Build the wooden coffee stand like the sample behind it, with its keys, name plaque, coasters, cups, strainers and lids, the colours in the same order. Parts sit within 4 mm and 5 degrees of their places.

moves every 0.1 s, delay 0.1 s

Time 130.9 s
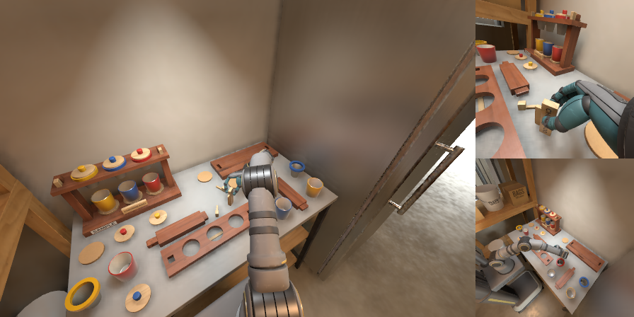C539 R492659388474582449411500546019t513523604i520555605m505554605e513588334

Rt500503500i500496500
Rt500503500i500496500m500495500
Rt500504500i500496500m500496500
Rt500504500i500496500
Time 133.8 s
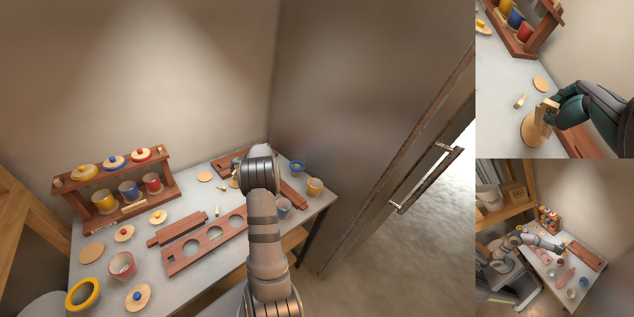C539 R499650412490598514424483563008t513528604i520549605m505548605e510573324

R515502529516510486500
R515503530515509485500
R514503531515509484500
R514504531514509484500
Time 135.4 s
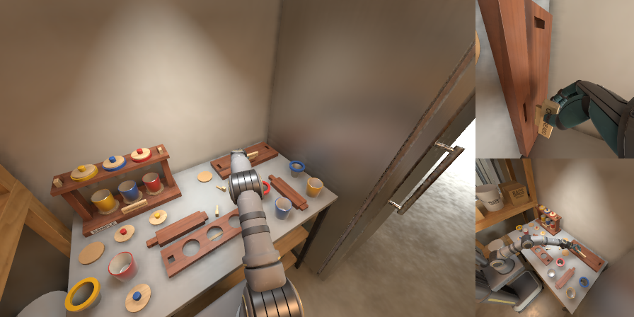C539 R513658451566561545445498583008t512528604i520549605m505548605e504599337

R501511502
hold
hold
hold
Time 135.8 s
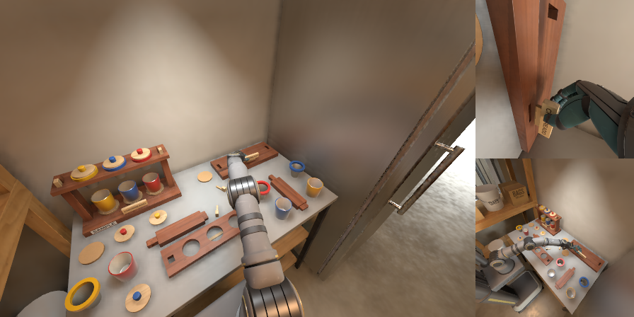C539 R513662452570557543448500585008t512528604i520549605m505548605e503603338

hold
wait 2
R501502500501499496500
R501504499502498493500
R500506499502496490500
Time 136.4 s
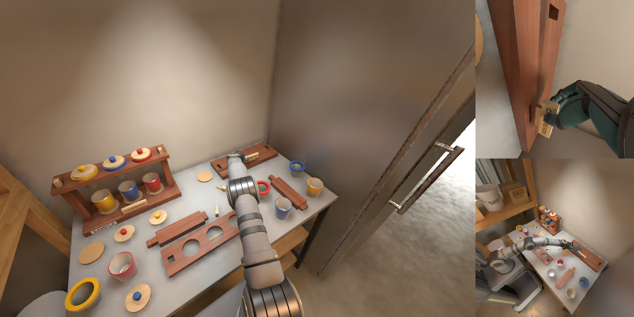C539 R513662452571556544447500585008t512528604i520549605m505548605e502604338

R500506499502496490500
R500505499502497492500
hold
hold
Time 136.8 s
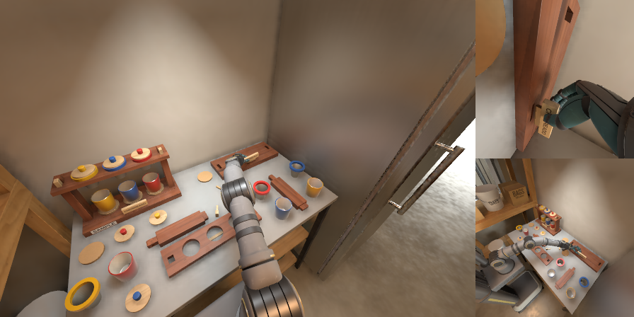C539 R513664452574547548444504583008t512528604i520549605m505548605e498605337

hold
hold
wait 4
R501500499
hold
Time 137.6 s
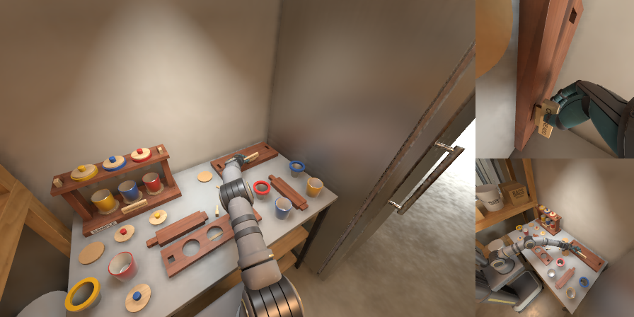C539 R513664452574546548444504583008t512528604i520549605m505548605e498605337

hold
hold
hold
R500501500
R500503500
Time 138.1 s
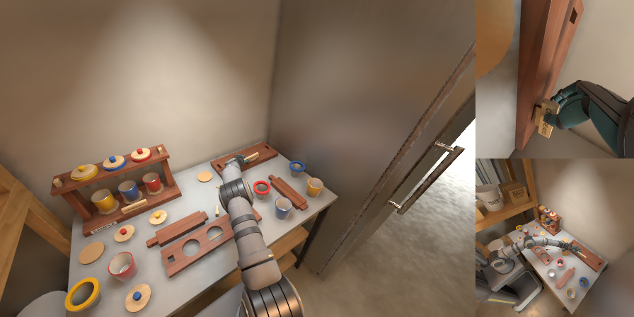C539 R514664452574546548444504583008t512528604i520549605m505548605e498605337

R500505500501500501500
R500505500
hold
hold
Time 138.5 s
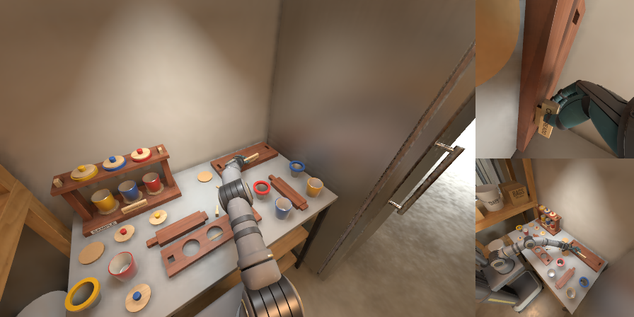C539 R514666452574547549444503583008t512528604i520549605m505548605e497606337

hold
hold
R501500499
hold
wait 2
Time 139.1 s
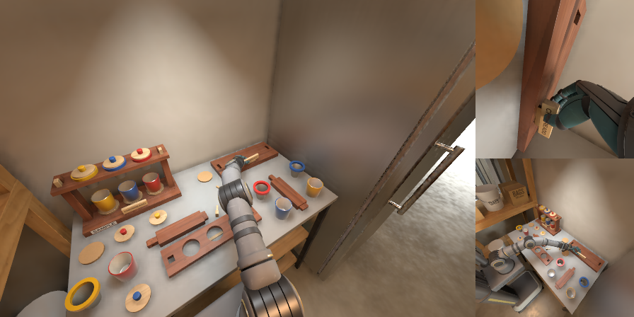C539 R514666452574547549444503583008t512528604i520549605m505548605e497606337

hold
R499500500
R498500500501500499500
R498502499501500501500
R500502500499500503500
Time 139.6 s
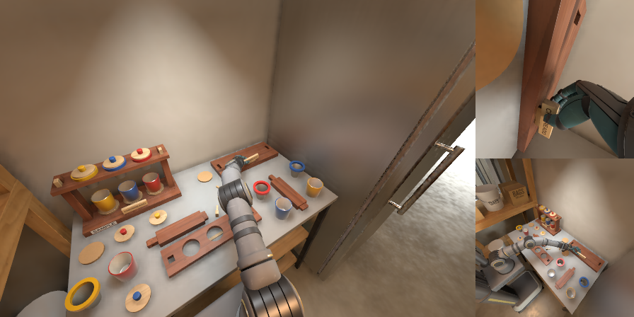C539 R513666452574546549444502583008t512528604i520549605m505548605e497607337

R502504501496500506500
R503504502495500507500
R503505502495500508500
hold
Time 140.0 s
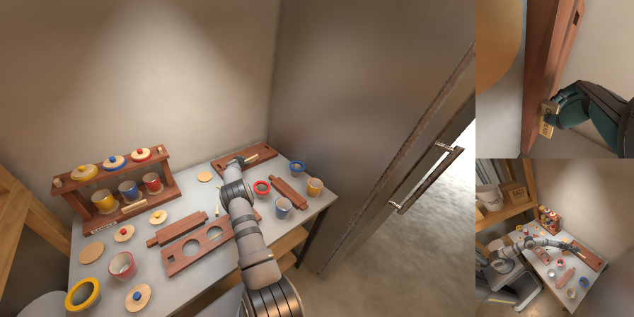C539 R514668452571552547444502583008t512528604i520549605m505548605e500607338

hold
Rt501509497
hold
hold
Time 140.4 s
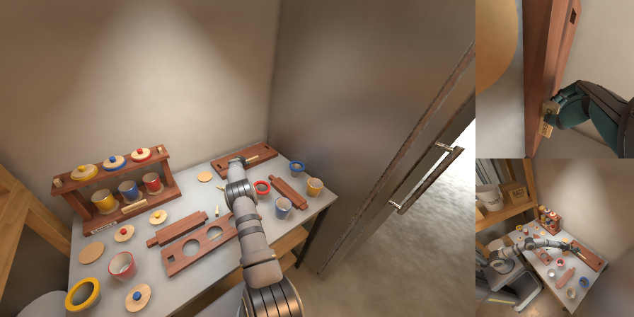C539 R514668452569556546444501583009t512527604i520549605m505548606e501607339

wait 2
Rt501505499i500498499m500497499
Rt500501500i500499500m500499500
Rt500499500i500501500m500501500
Rt500499500i500502500m500502500
Rt500498500i500503500m500503500
Rt500497500i500503500m500503500
Rt500492500i500510500m500510500
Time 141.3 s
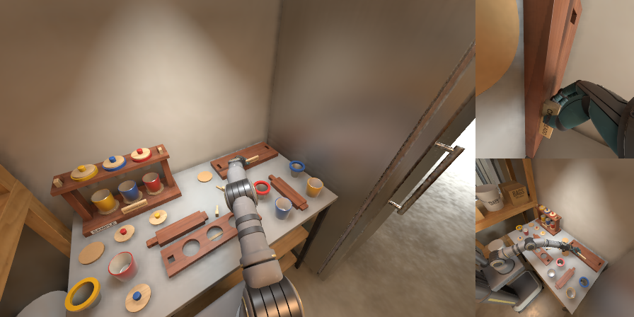C539 R514668452569556546444502583014t512525604i520551605m505551606e501607339

Rt501494500i500511500
Ri500511500
Ri500505500
Ri501500500
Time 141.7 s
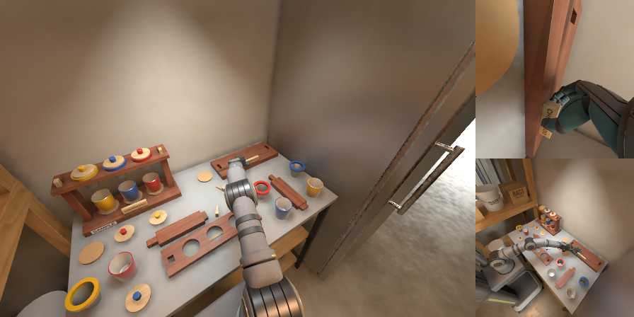C539 R514668452569556546444502583029t512519604i520562605m505560606e501607339

hold
R500495500i500497500
R500487500
R498478498t500494500i500504500m500506499
R492471494t500489500i500511500m500511499
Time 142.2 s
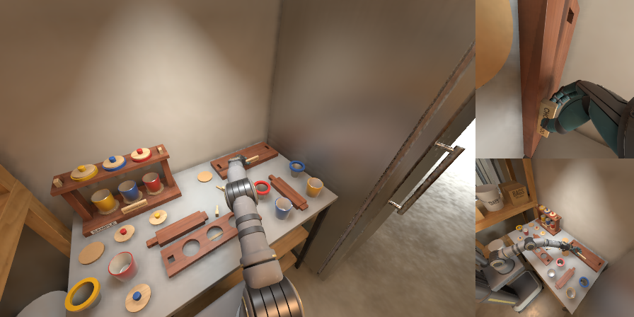C539 R514665452569556546444502583030t512518604i520560605m505561605e502604338

R480468487t500484500i500516500m500516499
R464471477t500482500i500517500m500518500
R452476468t501482500i500519500m500518501
R445482462t500485499i500515499m500515500
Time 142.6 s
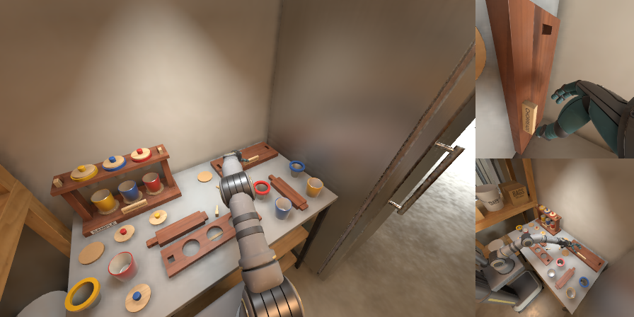C539 R504656446569556546444501583069t512499605i520581606m505581605e496594333

R443486459m500509500
R443489458t500496499
R443491457499500501500
R443492456497499503500e486478476
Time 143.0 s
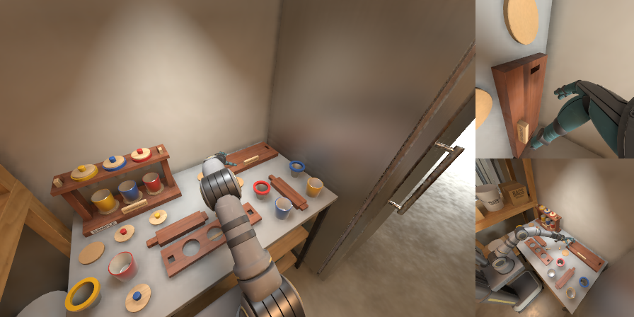C539 R486652433569556546444501583081t513490603i520589604m505589605e487585325

R444494455495498504500e491479478
R444495455494498506500e494481480
R444496455493497506500
R445496455492497507500
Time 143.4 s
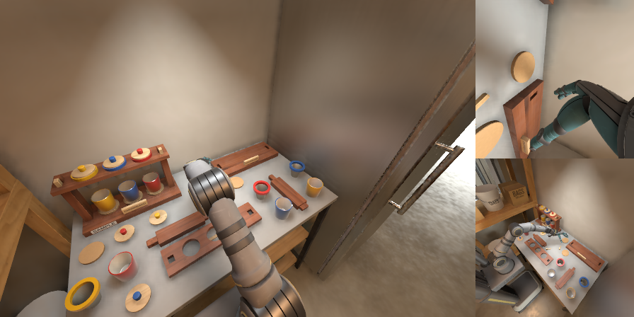C539 R467650419564562545441502581081t513490603i520589604m505589605e484578318

R445497454490497508500
R445498454489497509500
R446499454489496509500
R446500454488496510500
